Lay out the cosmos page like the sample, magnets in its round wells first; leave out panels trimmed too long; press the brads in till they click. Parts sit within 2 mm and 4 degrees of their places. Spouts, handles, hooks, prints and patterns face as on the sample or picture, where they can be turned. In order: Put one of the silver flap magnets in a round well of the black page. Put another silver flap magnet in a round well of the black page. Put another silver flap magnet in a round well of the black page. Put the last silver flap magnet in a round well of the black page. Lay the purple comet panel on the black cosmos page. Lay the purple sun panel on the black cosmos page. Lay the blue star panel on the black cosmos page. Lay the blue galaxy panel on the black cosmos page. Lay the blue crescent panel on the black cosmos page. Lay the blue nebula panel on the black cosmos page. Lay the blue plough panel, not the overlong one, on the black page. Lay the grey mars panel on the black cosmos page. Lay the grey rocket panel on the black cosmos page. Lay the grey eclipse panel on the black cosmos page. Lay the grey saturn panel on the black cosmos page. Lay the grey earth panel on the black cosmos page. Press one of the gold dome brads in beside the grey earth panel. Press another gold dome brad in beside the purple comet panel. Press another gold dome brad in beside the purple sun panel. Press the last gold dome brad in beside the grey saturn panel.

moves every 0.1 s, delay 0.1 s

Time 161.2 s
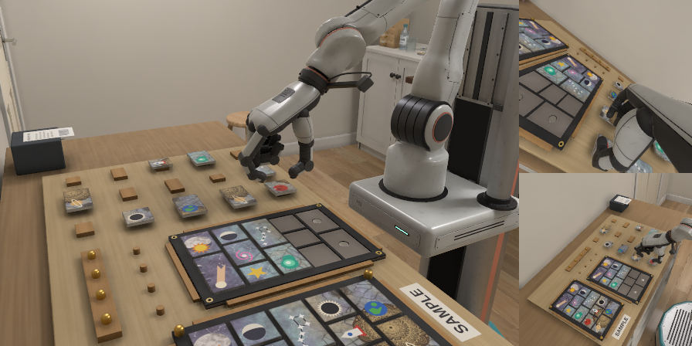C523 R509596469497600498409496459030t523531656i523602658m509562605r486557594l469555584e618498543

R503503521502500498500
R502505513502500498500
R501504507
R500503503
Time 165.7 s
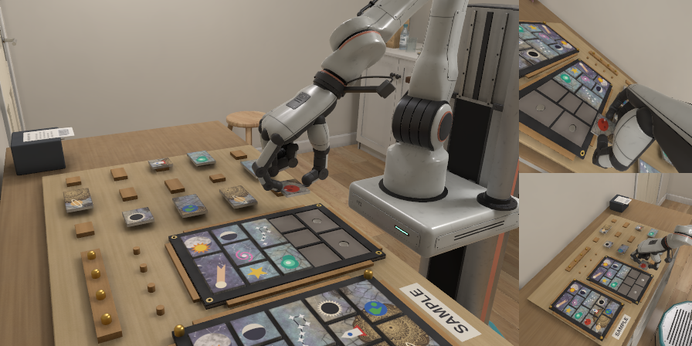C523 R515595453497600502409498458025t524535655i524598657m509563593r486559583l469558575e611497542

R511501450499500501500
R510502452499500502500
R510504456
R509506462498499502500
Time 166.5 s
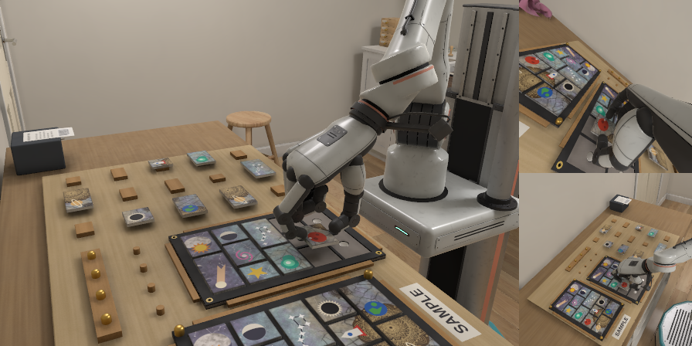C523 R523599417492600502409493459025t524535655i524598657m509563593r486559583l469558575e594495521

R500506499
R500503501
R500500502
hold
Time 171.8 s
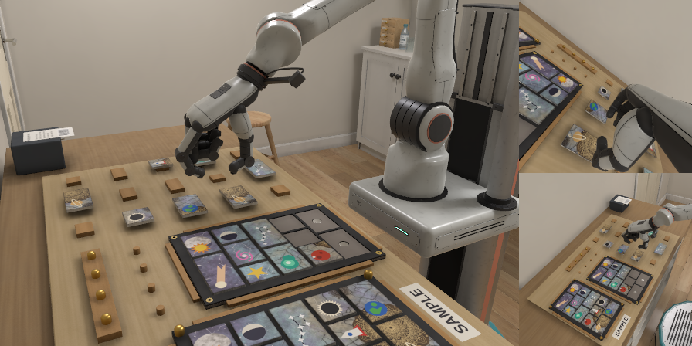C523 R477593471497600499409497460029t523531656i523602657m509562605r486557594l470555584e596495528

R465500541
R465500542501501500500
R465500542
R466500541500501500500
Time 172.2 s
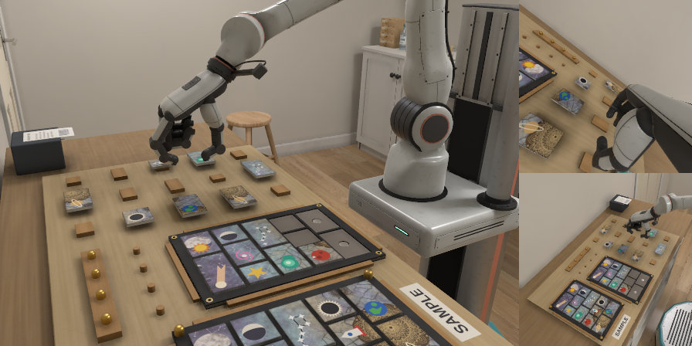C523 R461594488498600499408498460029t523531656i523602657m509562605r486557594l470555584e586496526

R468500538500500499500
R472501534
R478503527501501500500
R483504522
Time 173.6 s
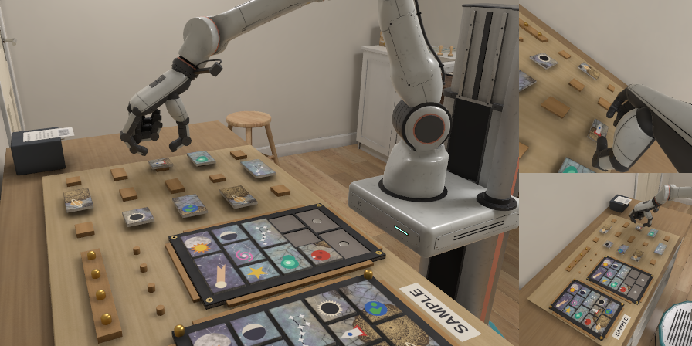C523 R441598512500600500408500461029t523531656i523601657m509562605r486557594l470555584e567501529

hold
hold
hold
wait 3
R501508500
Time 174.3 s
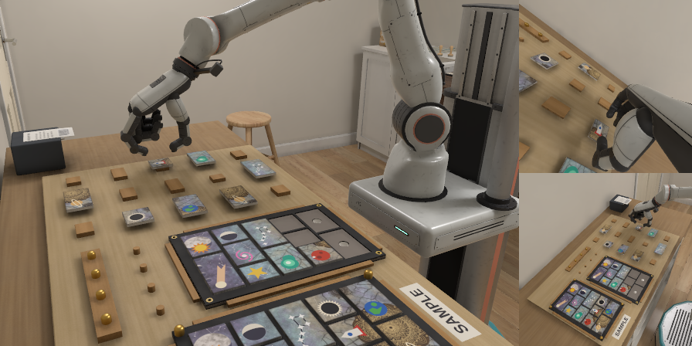C523 R441598511500600500408500461029t523531656i523602657m509562605r486557594l470555584e568500529

R501516500
R501516500
R501510500
R501505500500499500500
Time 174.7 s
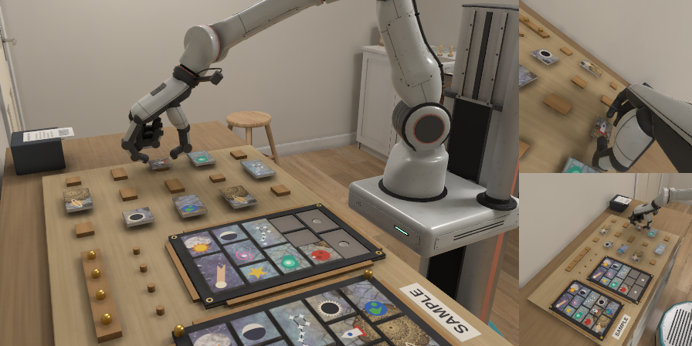C523 R441603511500600500408500461029t523531656i523602657m509562605r486557594l470555584e566501529

R501502500
hold
hold
Rt501503499i501498499
Rt501505499i501495499
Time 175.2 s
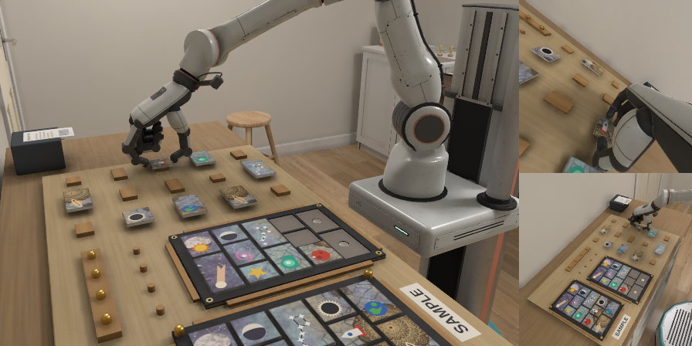C523 R441605511500600500408500460029t523531656i523601657m509562605r486557594l470555584e565501529

hold
Ri500495500
Rt499498500i500499499
Rt499501500i500497499m500500496r500501497l500501498
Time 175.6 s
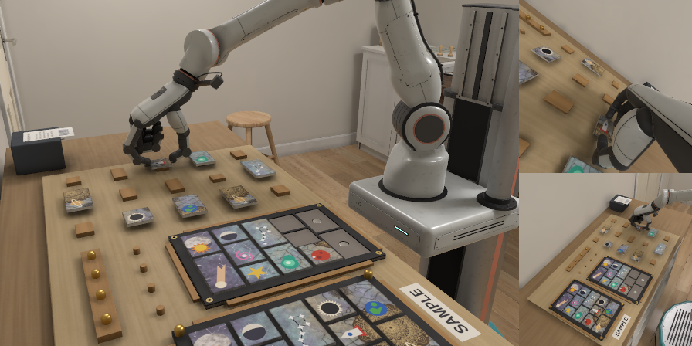C523 R441604511500600500408500460024t524534655i524598657m509562605r486557594l470555584e565501529

Rm500499495r500500496l501500496
Rt501505498i501496499m500500495r500500496l501500496
Ri501495499m500500495r500500496l501501496
Rm500500496r500500496l500501497
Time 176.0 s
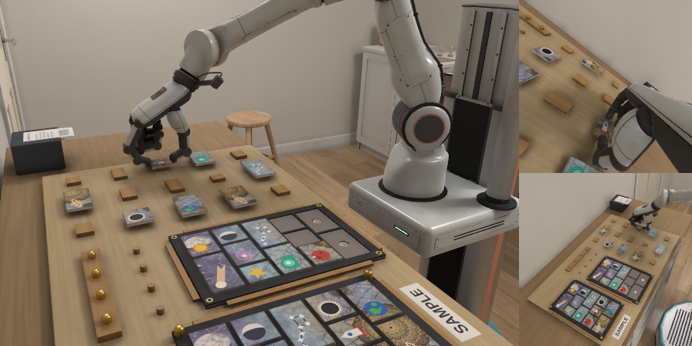C523 R441605511500600500408500460025t523533655i524597657m509562600r486557589l470556580e565501529

Rm500500496r500501496l500501497
Rm500501496l500501497
R501494500r499501497
R502488499
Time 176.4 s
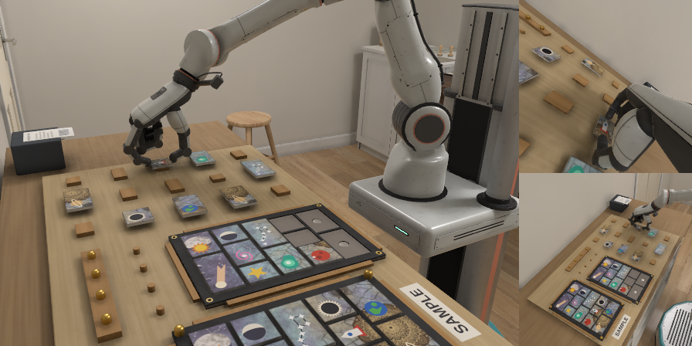C523 R441604511500600500408500460025t524533655i524597657m509562594r486558585l470558576e565501529

R507480494t500504499r499502498
R514476487
R524478475
R533486465501500501500
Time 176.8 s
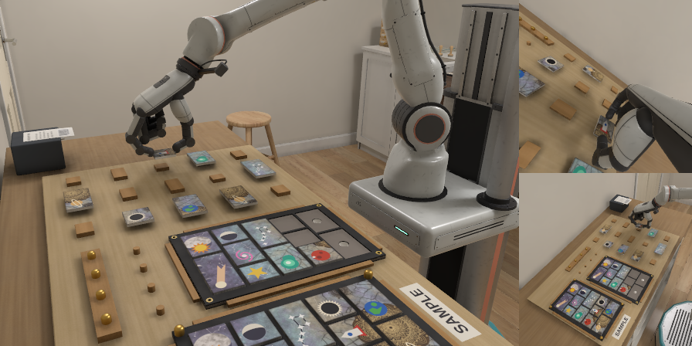C523 R445596507500600500408500460025t524533655i524597657m509563593r486559583l469558575e570500528

R537493461
R537496461
R537499461500499500500
R538500460500499501500
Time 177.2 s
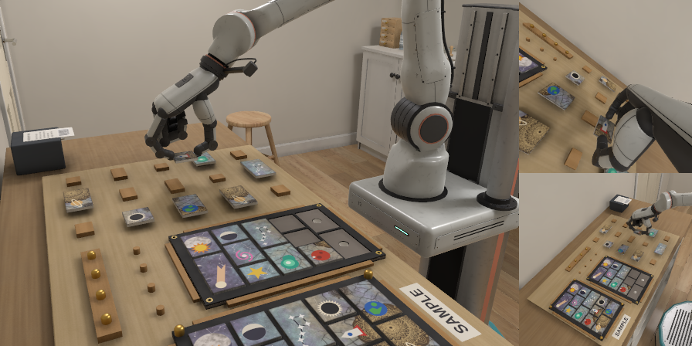C523 R461593491498600501408499460025t524533655i524597657m509563593r486559583l469558575e584496526

R537499460
R537499461499499500500
R537499461499499500500
R538499460
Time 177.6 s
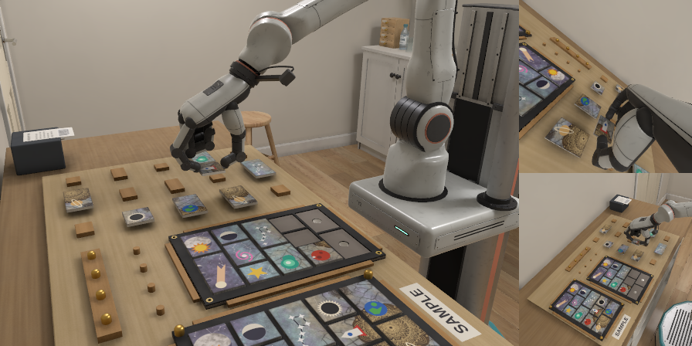C523 R477594473496600501409497459025t524533655i524597657m509563593r486559583l469558575e595495528

R537499460500500501500
R536500461
R537500461499499500500
R536500461499499500500
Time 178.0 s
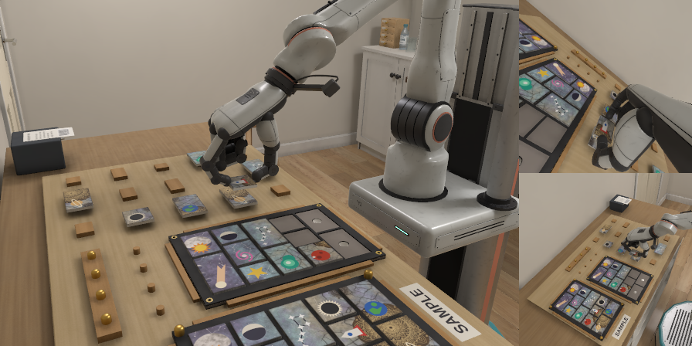C523 R492593456494600502409495459025t524533655i524597657m509563593r486559583l469558575e601495531

R536501461
R536503461499500500500
R533506465
R528508470500499500500
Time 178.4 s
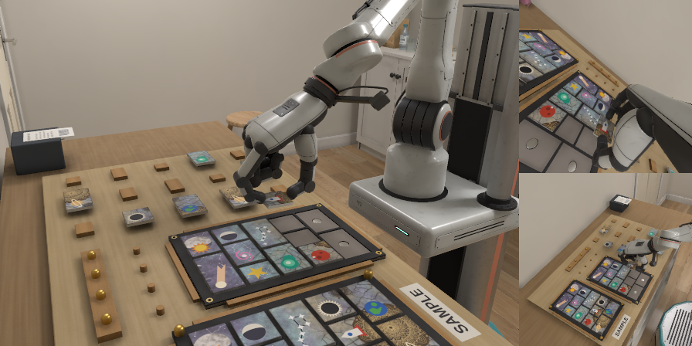C523 R508594439492600502409493459025t524533655i524597657m509563593r486559583l469558575e601495532

R522511477
R517514483
R510514491499500500500
R505512496
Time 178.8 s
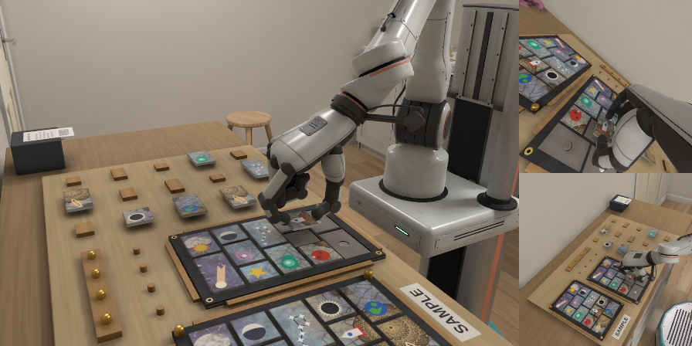C523 R517599429491600502409493458025t524533655i524597657m509563593r486559583l469558575e598495528

R502507499
R500503500
hold
hold
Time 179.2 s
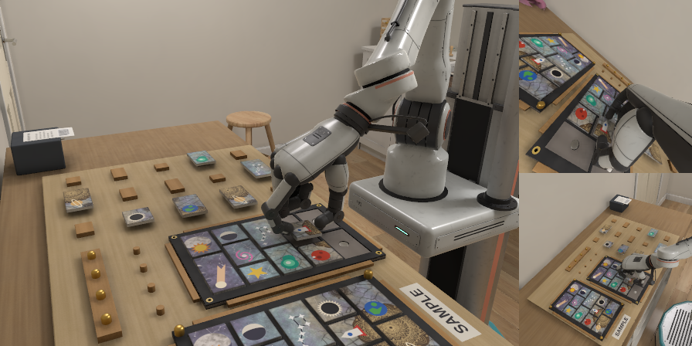C523 R517602428491600502409492458025t524533655i524597657m509563593r486559583l469558575e597495526

hold
hold
hold
R499500502
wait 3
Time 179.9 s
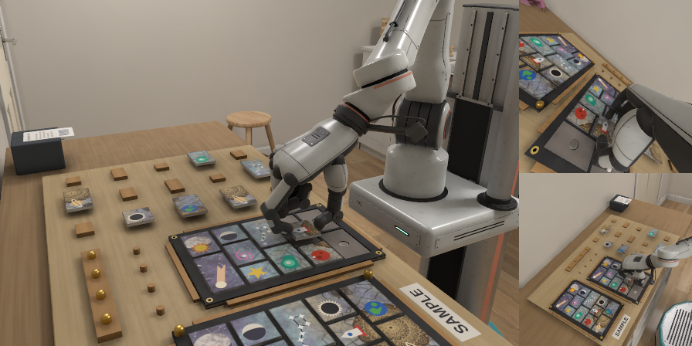C523 R517602429491600502409493458025t524533655i524597657m509563593r486559583l469558575e597495526

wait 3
R500502501499500500500
R500505501498500500500
R500506501
hold
R501501500
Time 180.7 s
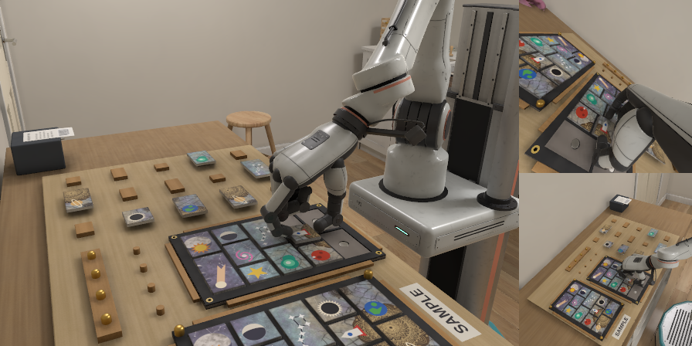C523 R517604429491600500409492458025t524533655i524597657m509563593r486559583l469558575e597495526

R502500500t500503499i500496499
Rt500501500i500499500
Rt500499500i500501500l500500501
Rt500498500l500500501
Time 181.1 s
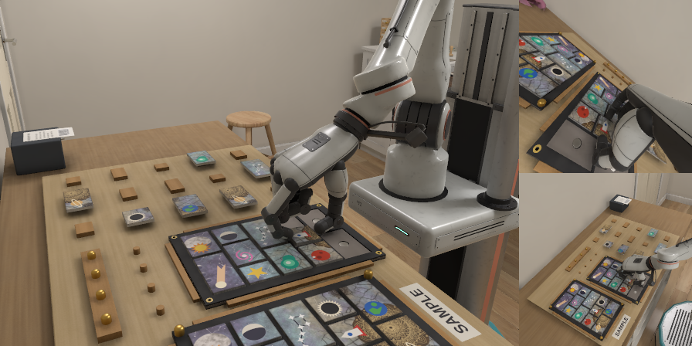C523 R517605428491600500409492458025t524533655i524597657m509563593r486559583l469558575e597495526

Rt500497500i500502500l501500500
Rt500499500i500503500m500499505r500498504l501499503
Ri500503499m500499508r501497505l501498505
Rm500500508r501497505l501498505
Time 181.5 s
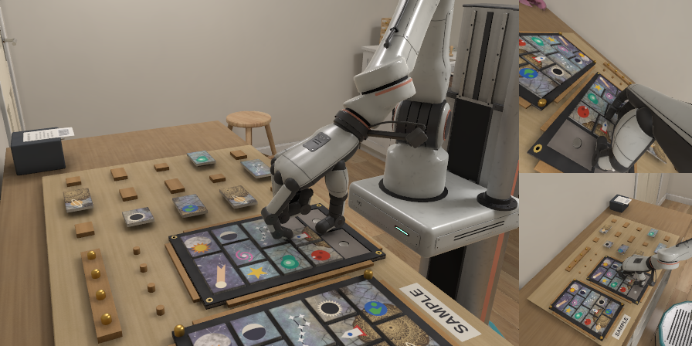C523 R518605428491600500409492458028t524531655i524599657m509562595r486559584l469558576e597495526

Rt500501500m500500506r500498504l501499505
Rm500500504r500500503l500500503
Rr500500503l500500503
Rr500501502
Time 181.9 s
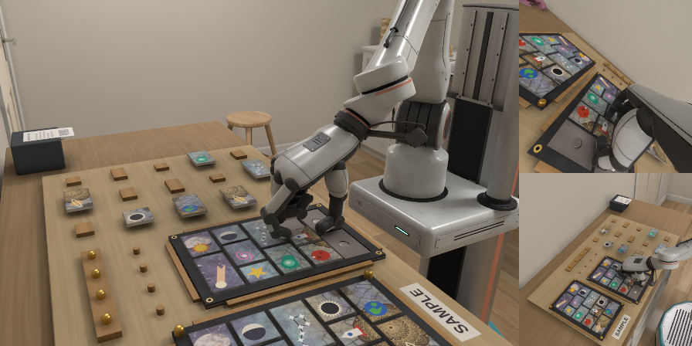C523 R518605428491600500409492458028t524532655i524601656m509561604r486556590l470556583e597495526

Rr500501502
Rr499501502
R500495501
R499489501t499499501i499501502
R492481503
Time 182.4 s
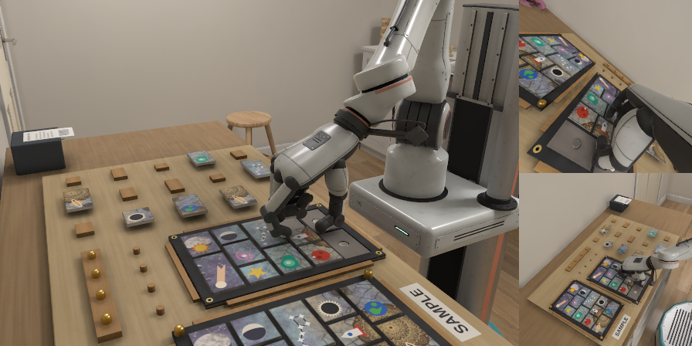C523 R518604428491600500409492458028t524532655i524601656m509562605r486557594l470556585e597495526

R482477505500500499500
R468481508
R456487511500500499500
R451494513500500499500
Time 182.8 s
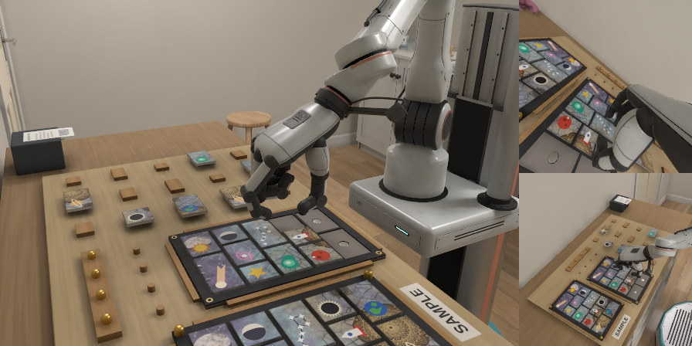C523 R507596431492600500409493458030t523531656i523602658m509562605r486557594l470556585e597495527

R449497513500500499500
R449499513500501499500
R449499513
R449499513499501500500
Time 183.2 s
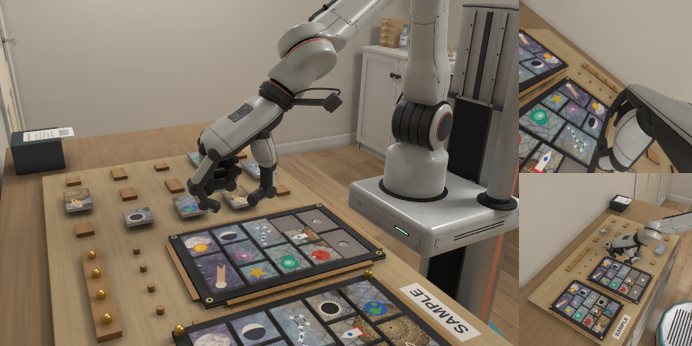C523 R486595436496600500409496458029t523531656i523602658m509562605r486557594l470556585e589496520

R450499513499500499500
R450499513500500499500
R450500513500501500500
R454500512500501500500
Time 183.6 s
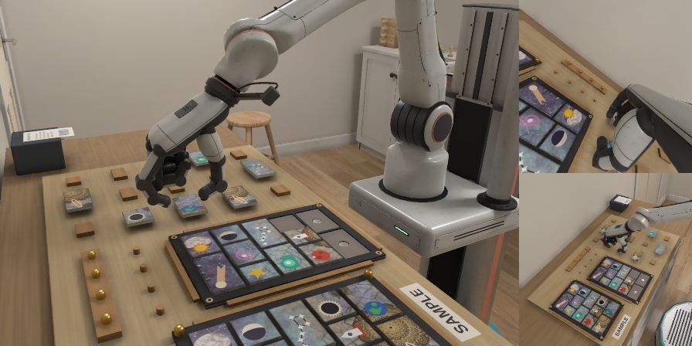C523 R464594441498600500409499458029t523531656i523602658m509562605r486557594l470556585e577499514

R459500511500501500500
R467501509
R474503507500500500500
R483505505
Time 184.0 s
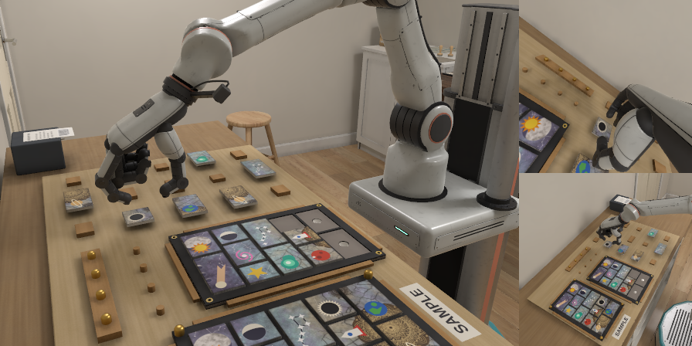C523 R447595445500600500409500459029t523531656i523602658m509562605r486557594l470556585e564504510

R490506503
R497504501
R499502501
hold
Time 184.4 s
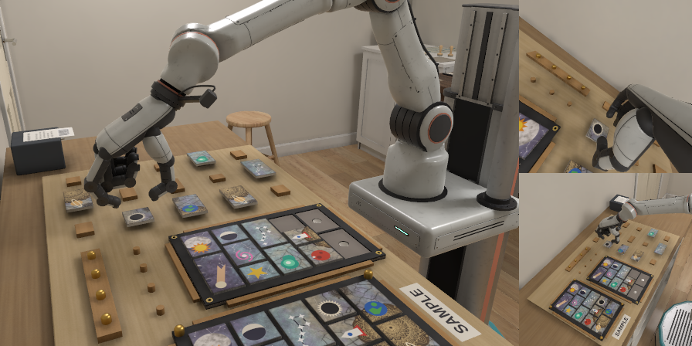C523 R443597446500600500409500459029t523531656i523602658m509562605r486557594l470556585e560506509

hold
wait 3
R502499500
hold
hold
